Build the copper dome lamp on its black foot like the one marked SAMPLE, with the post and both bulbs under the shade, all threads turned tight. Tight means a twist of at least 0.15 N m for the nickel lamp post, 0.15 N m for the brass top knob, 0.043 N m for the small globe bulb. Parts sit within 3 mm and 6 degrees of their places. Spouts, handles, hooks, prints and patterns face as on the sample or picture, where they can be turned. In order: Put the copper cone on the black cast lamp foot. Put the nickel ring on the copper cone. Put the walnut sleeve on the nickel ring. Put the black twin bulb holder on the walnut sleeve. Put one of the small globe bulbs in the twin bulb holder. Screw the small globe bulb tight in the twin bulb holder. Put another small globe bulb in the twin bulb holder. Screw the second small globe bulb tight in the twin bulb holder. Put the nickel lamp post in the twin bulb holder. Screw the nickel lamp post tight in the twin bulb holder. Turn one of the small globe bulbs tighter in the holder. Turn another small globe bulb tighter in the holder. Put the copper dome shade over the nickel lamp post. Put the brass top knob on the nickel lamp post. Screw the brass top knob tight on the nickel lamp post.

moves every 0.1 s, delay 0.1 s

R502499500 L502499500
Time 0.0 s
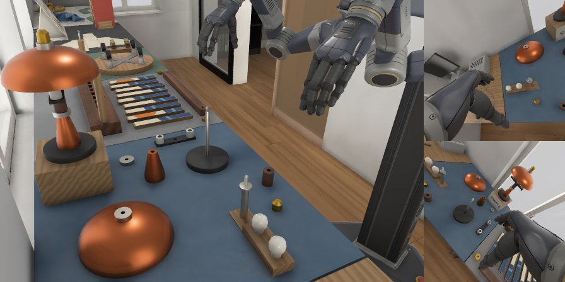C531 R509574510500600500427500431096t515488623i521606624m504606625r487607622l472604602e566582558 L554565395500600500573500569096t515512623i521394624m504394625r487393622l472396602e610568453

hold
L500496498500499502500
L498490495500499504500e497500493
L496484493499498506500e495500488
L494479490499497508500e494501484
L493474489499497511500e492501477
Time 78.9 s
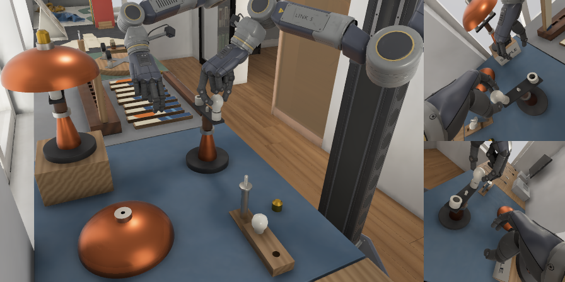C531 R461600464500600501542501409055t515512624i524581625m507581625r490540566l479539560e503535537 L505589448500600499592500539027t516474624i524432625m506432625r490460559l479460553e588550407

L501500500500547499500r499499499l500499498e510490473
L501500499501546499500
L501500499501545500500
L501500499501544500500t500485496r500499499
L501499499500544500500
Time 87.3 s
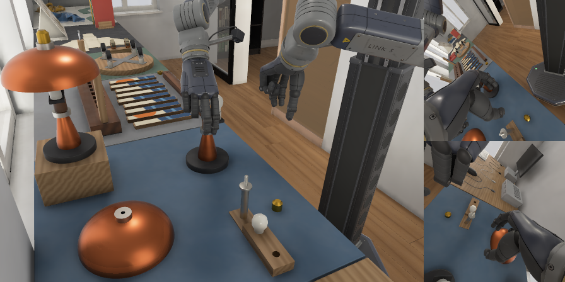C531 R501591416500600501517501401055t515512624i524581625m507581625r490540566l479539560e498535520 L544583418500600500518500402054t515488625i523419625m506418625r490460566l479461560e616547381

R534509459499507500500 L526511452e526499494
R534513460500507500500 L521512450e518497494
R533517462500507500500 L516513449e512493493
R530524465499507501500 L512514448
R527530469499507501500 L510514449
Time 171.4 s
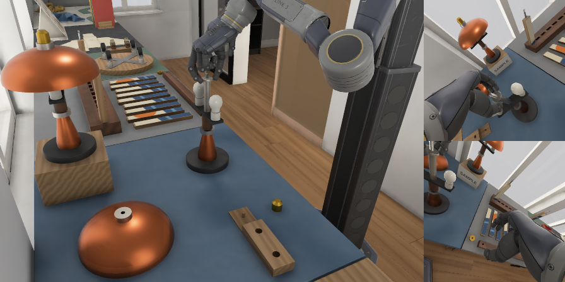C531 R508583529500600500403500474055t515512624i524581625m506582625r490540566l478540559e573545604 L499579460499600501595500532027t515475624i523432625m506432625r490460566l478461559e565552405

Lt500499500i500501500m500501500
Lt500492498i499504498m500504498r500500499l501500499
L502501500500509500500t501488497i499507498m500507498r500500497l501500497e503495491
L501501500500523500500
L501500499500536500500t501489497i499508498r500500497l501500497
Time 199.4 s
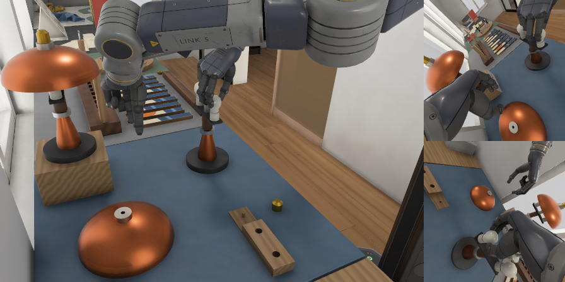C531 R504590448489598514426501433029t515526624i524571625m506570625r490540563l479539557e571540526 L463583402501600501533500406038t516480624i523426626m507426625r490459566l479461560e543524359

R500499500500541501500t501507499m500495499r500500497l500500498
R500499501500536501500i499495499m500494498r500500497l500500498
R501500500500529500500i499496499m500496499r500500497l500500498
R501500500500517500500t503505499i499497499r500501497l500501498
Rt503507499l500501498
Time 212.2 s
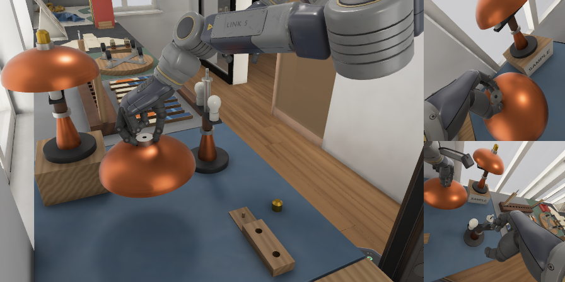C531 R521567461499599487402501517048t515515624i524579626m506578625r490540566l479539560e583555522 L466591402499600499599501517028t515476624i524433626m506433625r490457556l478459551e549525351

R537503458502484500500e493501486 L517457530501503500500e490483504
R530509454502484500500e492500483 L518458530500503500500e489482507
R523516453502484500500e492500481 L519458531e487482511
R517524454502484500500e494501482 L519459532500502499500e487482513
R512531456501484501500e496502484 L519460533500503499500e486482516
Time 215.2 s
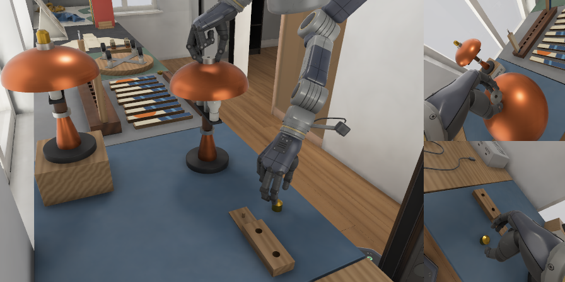C531 R542632408500600500434500425048t515515624i524579626m506578625r490540566l479539560e580558500 L499566460500600500600500502028t515476624i524433626m506433625r490457556l478459551e533513382

L501500500501500501500
L500501499501501502500
L500503499
L500505499501500502500
L500507500
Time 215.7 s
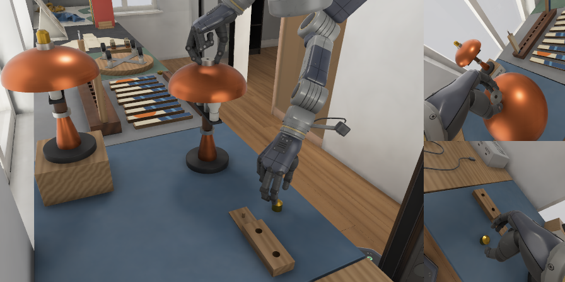C531 R542632408500600500434500425048t515515624i524579626m506578625r490540566l479539560e580558500 L499567460498600501600502501028t515476624i523433626m506433625r490457556l478459551e533514381

L501506500
L501504500
L501502500
hold
hold
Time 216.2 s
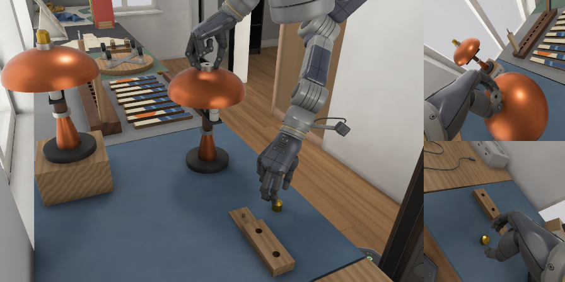C531 R542632408500600500434500425048t515515624i524579626m506578625r490540566l479539560e580558500 L498570460497600501600503501028t515476624i523433626m506433625r490457556l478459551e534516381

hold
R501502500t500505500i500494500m500495500 L502500500m500507498
R502505500500499500500 L502501501
R502509500t500505500m500495500 L502504501
R502513501t500505499i499497499m500498499l500500499 L501506500
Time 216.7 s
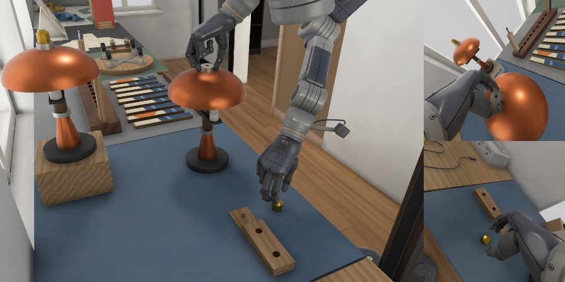C531 R542633408500600500434500425041t515519624i524574626m506574625r490540566l479539560e580558500 L498571460497600501600503501028t515476624i523433626m506433625r490457556l478459551e534517381

R502515501t500501500i500499500m500499500l500500499 L501508500
R501514501499500500500t500503500i500497500m500498500r500500499 L501507500
R501510500t500501500r499500500l500500501 L502505500
R501506500t500504500i500495500m500496500l500500501 L502502500
Rt500504500i500495500m500496500
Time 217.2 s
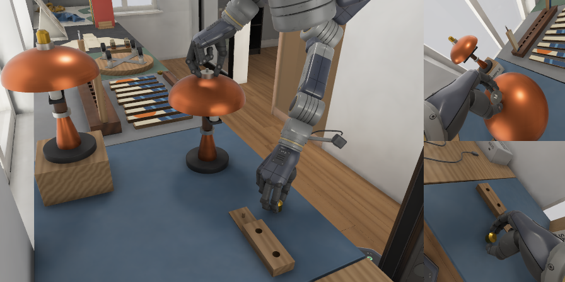C531 R543641408500600499435500424032t515523624i524569625m506571625r490540566l479539560e581559497 L498576460497600501600503501028t515476624i523433626m506433625r490457556l478459551e534519381

Ri500495500m500496500 L501499500
Rt500503500i500495500m500496500r501500500
Rt500503500i500495500m500496500
Rt500504500i500494500m500496500
Rt500499500i500500499m500496500
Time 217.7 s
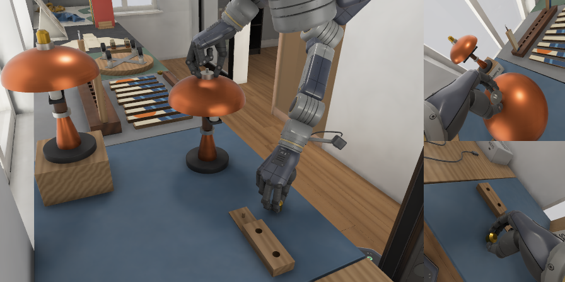C531 R543641408500600499434500425021t515528624i524562626m506564625r490540566l479539560e581559497 L498576460497600501600503501028t515476624i523433626m506433625r490457556l478459551e534519381

Rt500502499i499498499m501500500
Rt501511497i499494498m500497498r500500498l500500498 L501499500t502487498i499508498m500504499
Rt502519495i498490498m500494497r500500497 Lt500498500i500501500m500501500
Rt502522493i498489496m499491496l501500497 Lt500501500i500499500m500499500
Ri498489496r500500497 L502499500t500502500i500497500m500497500
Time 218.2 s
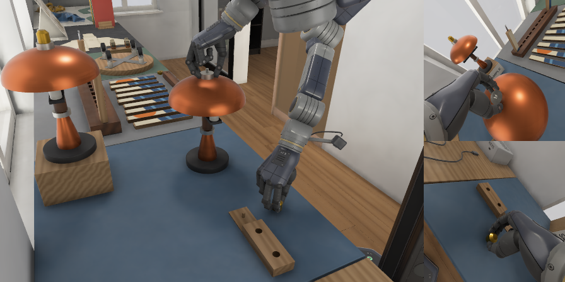C531 R543641408500600499434500425017t515530624i524561626m506563625r490540564l479539558e581559497 L498576460497600501600503501030t515478625i524432626m506432626r490457556l478459551e534519381

Ri498488496r500500497l501501497 Lt500503500i500497500m500496500
Lt500506500i500493500m500493500r500501501l500501501
Rr500500497l500500498 Li500492500m500492500r500501502l501503503
Rl500500498 Lr500502506l501502505
Rr499500497l500500498 Lr500501504
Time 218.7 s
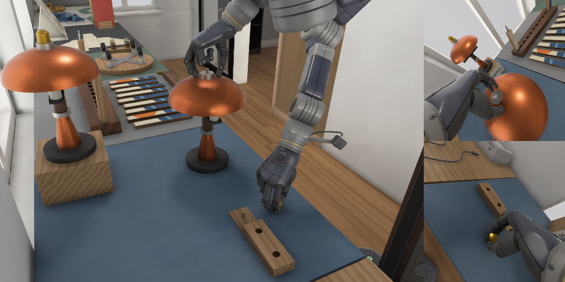C531 R543641408500600499434500424017t515530624i524561626m506563624r491540560l479540554e581559497 L498576460497600501600503501045t515484624i524423626m506423626r490458558l479461553e534519381

Lr500503504
Rr500501498l500501498 Lr500502504l500500502
hold
R501498500 L501498501l500500502
R501495501t502520494r499501499l500501499 L501495501r500499501e498494501
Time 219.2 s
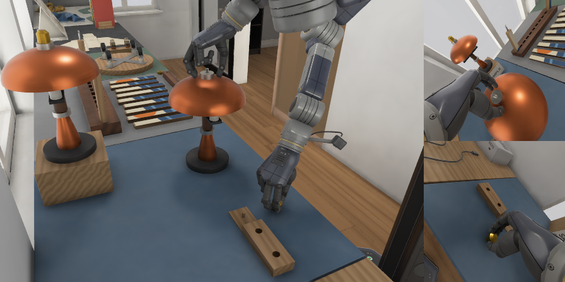C531 R543641408500600499434500424017t515530624i524561626m506563624r490541557l479541551e581559497 L498576460497600501600503501048t515485624i524422626m506422626r490461564l478461557e534519381

R501490501500499500500 L502490499t500504500i500496500m500496500r500499501l500500502
R501482501500498500500 L503482495r500499501
R501471504500496500500r500502499e491491514 L505476486
R501461509500492501500e486485523 L509476471
R501455515500488500500 L514477460
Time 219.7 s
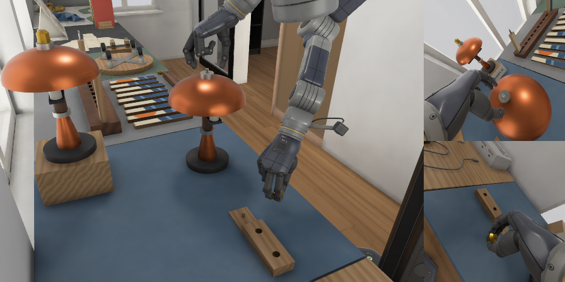C531 R542631409500600499438499421017t515530624i524561626m506563624r490543556l478542551e580558501 L500567455497600501600503501055t515488624i524418626m506418626r490460566l478461559e534515378

R501453522500486500500 L519481454
R501453527501485500500 L524485452499500499500e518492454
R500455531501485500500 L530488454e521491457
R499457535500485499500 L537492459499500499500e524496460
R497459537500485499500 L543497466e524500466
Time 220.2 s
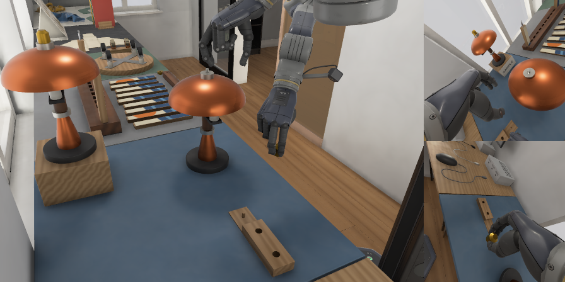C531 R542609420499600500458499409017t515530624i524561626m506563624r490543555l478542551e571545520 L510559433497600501600503501055t515488624i524418626m506418626r490460566l478461559e543511354

R493460537500486499500 L548502473e522504473
R489460537500486500500 L552507481499500499500e515506484
R484461537500485500500 L554512489e507510495
R479463536501485499500 L553518496e499517506
R473464533500485499500 L549525500499500498500e494521514
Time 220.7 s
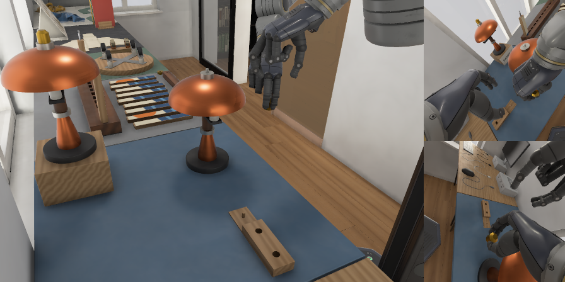C531 R536586442500600500487500401017t515530624i524561626m506563624r490543555l478542551e570527537 L539562419498600501600502501055t515488624i524418626m506418626r490460566l478461559e553514341

R468466529500485500500 L541531502e492522518
R463469525500486500500 L532534503e493521517
R459472520500486500500 L521532502e497516512
R457475516500486500500 L511526500e500509505
R459480512500487500500 L505518500
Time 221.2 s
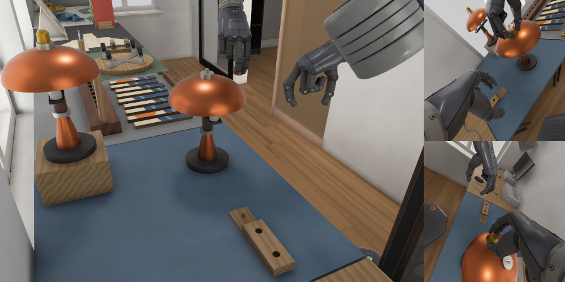C531 R516570456500600500514500401017t515530624i524560626m506563624r490543555l478542551e566518537 L556579420499600500600501501055t515488624i524418626m506418626r490460566l478461559e550525349

R463486509500488500500 L503511500
R469492507501491501500
R478497505501494501500
R489502503500496501500
R497504502500497501500
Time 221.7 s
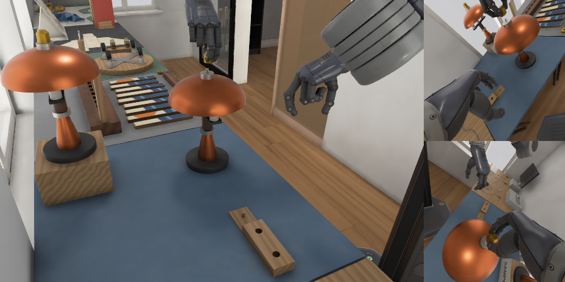C531 R500565460500600500531499405017t515530624i524560626m506563624r490543555l478542551e556512520 L556583420500600500600500501055t515488624i524418626m506418626r490460566l478461559e550526350

hold
R501500501
hold
L501500500
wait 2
R502501500500501499500
R502502500500501498500
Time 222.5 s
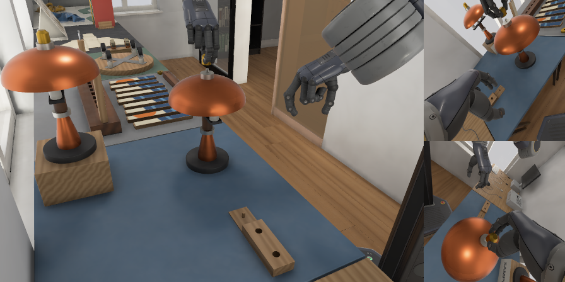C531 R499566460500600500533500406017t515530624i524560626m506563624r490543555l478542551e555512517 L556583420500600500600500501055t515488624i524418626m506418626r490460566l478461559e550526350

R502504500499500497500t502518494i498489496m500492497
R502506500499500496500
R502507500t502517495i498490497
R502507500
R502505501
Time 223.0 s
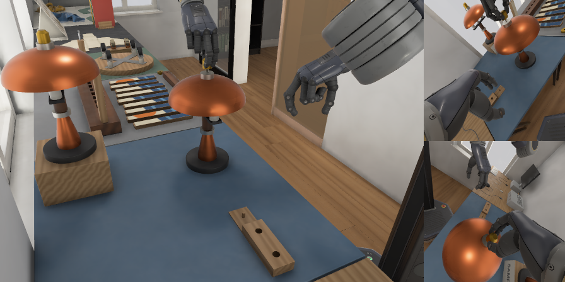C531 R499569460505600499532497405017t515530624i524561626m506563625r490543555l478542551e554514514 L556583420500600500600500501055t515488624i524418626m506418626r490460566l478461559e550526350

R502503501
hold
hold
R501500501500514500500
R501500501500529500500t501516495m500493498e514507538
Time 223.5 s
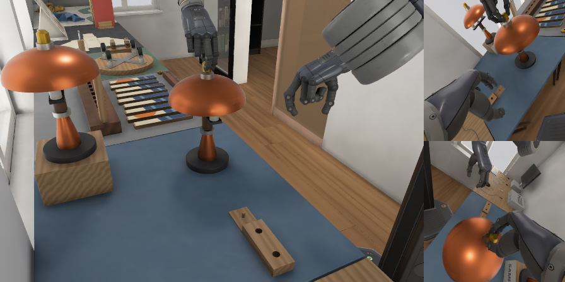C531 R499570460505600499530498405017t515530624i524560626m506562624r490543555l478542551e554514514 L556583420500600500600500501055t515488624i524418626m506418626r490460566l478461559e550526350

R502500501500540500500
R502500501500546500500e523503545
R501500500500544500500
R501500500500540501500
R501500500500537501500e508482518
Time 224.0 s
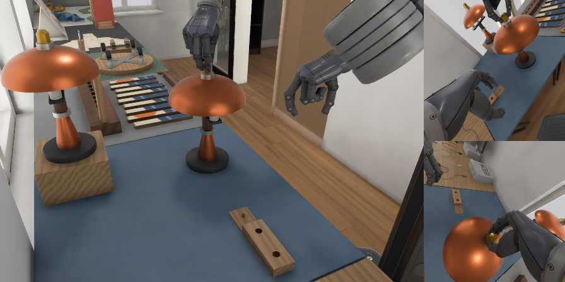C531 R499571460503600496456498410017t514530624i524560626m506563625r490543555l478542551e564516535 L556583420500600500600500501055t515488624i524418626m506418626r490460566l478461559e550526350

R501500500499535500500
R502500500499533499500t503516495i499491497e501494503
R502500500500534499500e501517496
R502500500500538500500e501536488
R501500500500543500500e497537479
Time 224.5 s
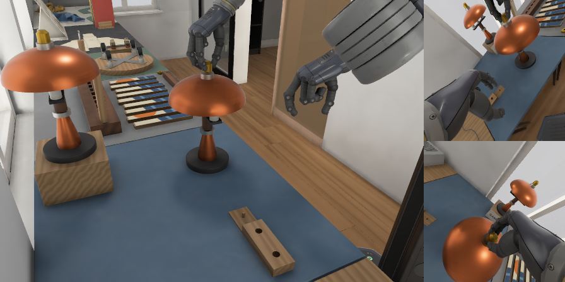C531 R499571460500600495411498455017t514530624i524560626m506563625r490543555l478542551e567513540 L556583420500600500600500501055t515488624i524418626m506418626r490460566l478461559e550526350

R501500500500548500500
R501500500501550500500t503514496i498493497m499493497
R501500500501545500500t501506499i499497499m500497499e481503461
R501500500500538499500t500499500i500501500m500501500
R502500500500526499500t500498500i500502500m500502500
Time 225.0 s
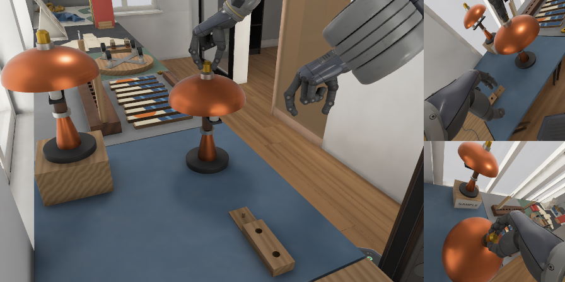C531 R498571460495600497406497535018t514529624i524561626m506563625r490543555l478542551e561524525 L556583419500600500600500501055t515488624i524418626m506418626r490460566l478461559e550526350

R502500500501513499500t501498500i500503500m500503500
R502500501501503499500t500497500i500504500m500504500
R502500502500497500500t500496500i500509500m500506500r500498504l500499503
R502500502500487500500t501497500i500507500m500504500
R502500501500474499500r500498507l501498506e508496524
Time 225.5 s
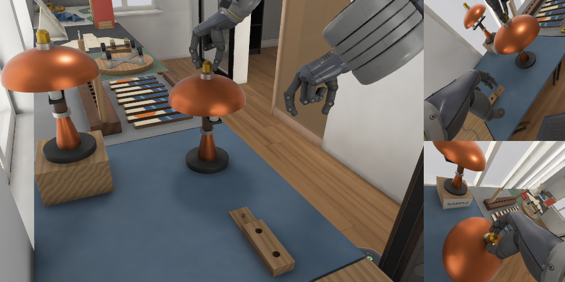C531 R498571460495600498412497547030t514524624i524568626m506570625r490542558l478541552e559524519 L556583419500600500600500501055t515488624i524418626m506418626r490460566l478461559e550526350

R502500501501462499500r500500504l500500503
R502499502501454499500r500500504l500500503
R502499501500454499500l500500502e516493532
R501498501500457500500r500500502e510485525
R501498501500459500500r500500502
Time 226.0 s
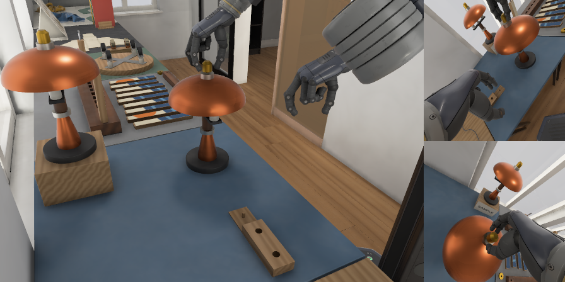C531 R499571460500600497403499475032t515524624i524571626m506571625r490541564l478540558e566522534 L556583420500600500600500501055t515488624i524418626m506418626r490460566l478461559e550526350

R500498501500461500500l501500501
R500498500500462500500r500499501
R500499500500462501500e497503494
R501500500500461501500l500499501
R501499500500460500500
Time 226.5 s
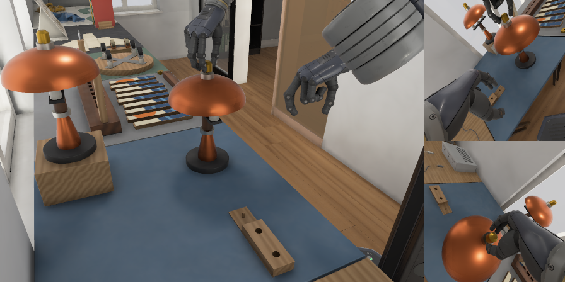C531 R499571460501600499445499417032t515524624i524571626m506571625r490540566l479540559e567520538 L556583420500600500600500501055t515488624i524418626m506418626r490460566l478461559e550526350

R502499500501455500500
R502499500501452501500t500504500i500495500m500496500
R501499499500457501500t500505500i500494500m500495500e477488458
R501499499500465501500i500494500m500495500
R501499500500478501500t500504500i499494500m500495500
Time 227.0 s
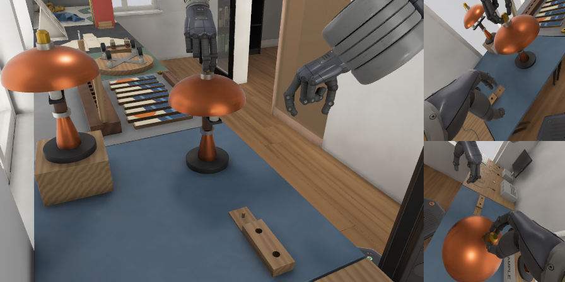C531 R498571460501600500521500402024t515527624i524566626m506567625r490540566l478539560e558519522 L556583420500600500600500501055t515488624i524418626m506418626r490460566l478461559e550526350

R502499501500490501500t500501500i500494500m500495500
R502499502500496501500t500499500i500494500m500495500
R501500502500498500500t500502499i500497499m500499499
R501500502501500500500t501509498i499496498m500497498r500500499l500500499
R501500502501505500500t501516496i498493497m500494497r500500497l501500497
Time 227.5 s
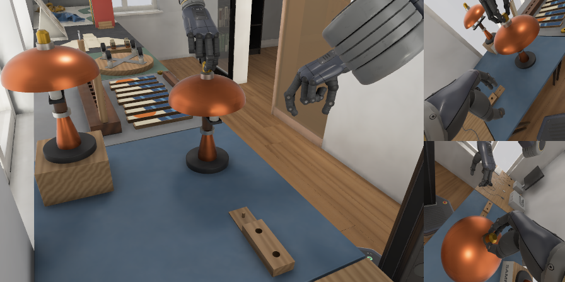C531 R499570460501600500536500407020t515527624i524561626m506563625r490540566l478539560e555516514 L556583419500600500600500501055t515488624i524418626m506418626r490460566l478461559e550526350

R501500502500517500500t501518495i498491497m500492497
R501499501500529501500i498490497r500500497l501501497e514509534
R502499502500539501500t502516495r500500497
R502499502500545500500r500500497l500500498e521506539
R501499501500545500500r500500497l500500498
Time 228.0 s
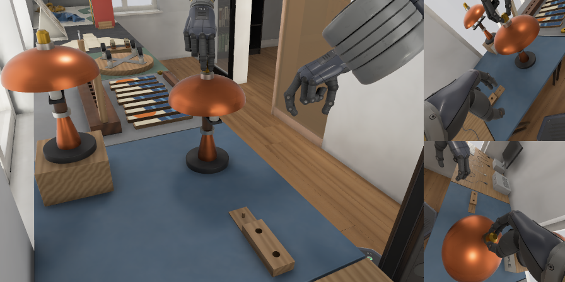C531 R499571460500600501489501401017t514530624i524561626m506563625r490540561l479540555e561520527 L556583420500600500600500501055t515488624i524418626m506418626r490460566l478461559e550526350

R501499501500542501500
R502499501500540501500r500501497l500501498
R502499500500539500500e507507506
R502499500500540500500e506526493
R502499500500544500500m499491496r500501499l500501499e504537481
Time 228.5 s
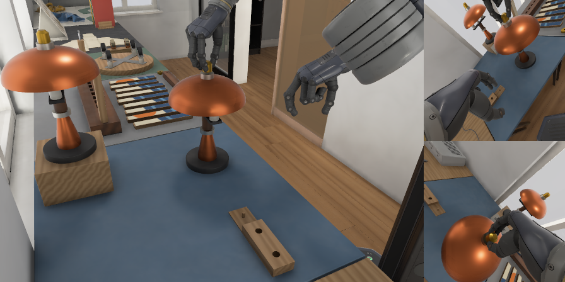C531 R499571460500600500423500436017t514530624i524561626m506563625r490541558l479540552e568520538 L556583420500600500600500501055t515488624i524418626m506418626r490460566l478461559e550526350

R502499500500548500500
R502499500501551500500
R502499500501552500500t503514496i498491497m500492497r499501499l500501499
R502499500501547500500t501506499i499496499m500497499l500500499
R502499500501539499500t500499500i500501500m500501500r500499500l500499500
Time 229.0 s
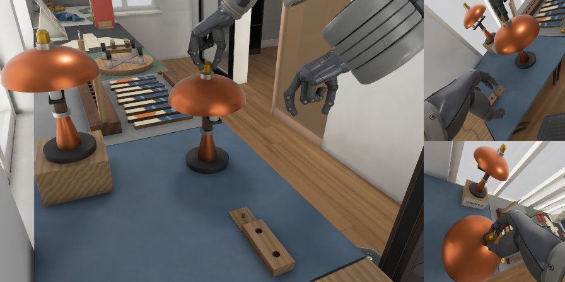C531 R499571460499600499402500521017t515530624i524561626m505562625r490542556l478542551e565532525 L556583420500600500600500501055t515488624i524418626m506418626r490460566l478461559e550526350

R502499500501526499500t500499500i500502500m500502500r501499501l500499501e489496475
R502499500501514500500t500498500i500503500m500503500
R502500501500504500500t501497500i500504500m500504500
R502500501500498499500t501494500i500509500m500506500r500499502l501500502
R502500501500487499500t501496500i499506500m501504500r500498503l500500503
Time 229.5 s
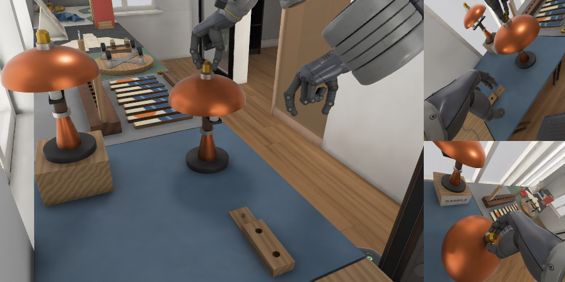C531 R499570460499600500414500551024t514527624i525565626m505566625r491541557l478541552e561532514 L556583419500600500600500501055t515488624i524418626m506418626r490460566l478461559e550526350

R501499501500474500500r499499505l500499503
R502500502500462500500l501498503e513500533
R502500502500454500500l501498503
R502499502500450500500r500500502l501499504
R502499501499450500500r500500502l500500502e512491528
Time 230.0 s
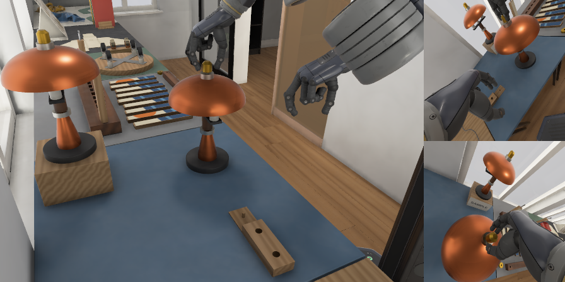C531 R499571460501600501400501490033t515523624i524571626m506570625r490540563l479539557e566532527 L556583420500600500600500501055t515488624i524418626m506418626r490460566l478461559e550526350

R501499500499452500500r500500502l500500502e506485522
R500499500499456500500
R500499500499458500500r500501501
R500498500499458500500r500501501
R501499500499457500500
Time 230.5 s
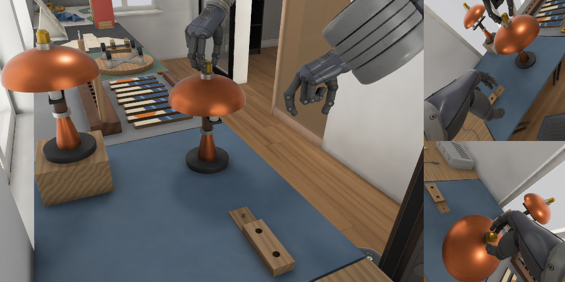C531 R499571460501600501442501419033t515523624i524571626m506570625r490540565l479539560e569528535 L556583420500600500600500501055t515488624i524418626m506418626r490460566l478461559e550526350

R501499500500454500500
R501499500500450500500t500501500i500496499m500498500
R501499500499453501500t500505500i500493499m500495500e474479460
R501500499499461501500i500494500m500495500
R501499500500475501500t500504500i500496500m500495500
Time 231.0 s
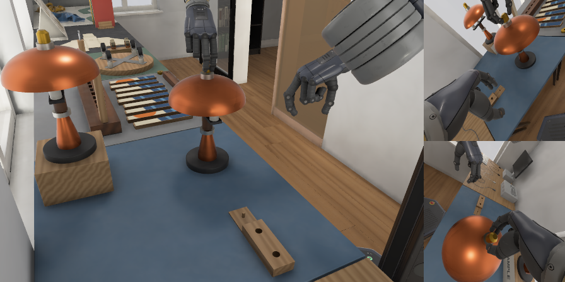C531 R498571460500600500522500403026t515526624i524566625m506567625r490540566l479539560e559522520 L556583420500600500600500501055t515488624i524418626m506418626r490460566l478461559e550526350

Rt500504500i500501500m500495500
R502499502501498500500t500499500m500495500
Rm500495500
Rt500505499i500497500m500498499
R502500502500501500500t501512497i499493498m500495497r500500497l501501498
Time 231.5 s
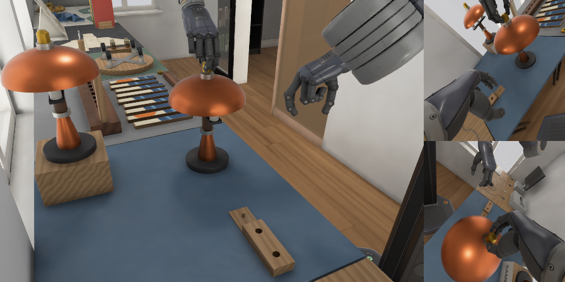C531 R498570460500600500537500407023t515526624i524566625m506562626r490540566l479539560e555518512 L556583420500600500600500501055t515488624i524418626m506418626r490460566l478461559e550526350

R501501502500511500500t501516496i499492498m500493496
R502500502500524500500t501511497i499495499m500494497r500500497l501500497
R502499502500537501500t501511497r500500497l501500497e520517539
R502500502500546501500t502513497i499494499m499493498
R502500501500549500500t502514496i499493498m499492497r500500497l500500498
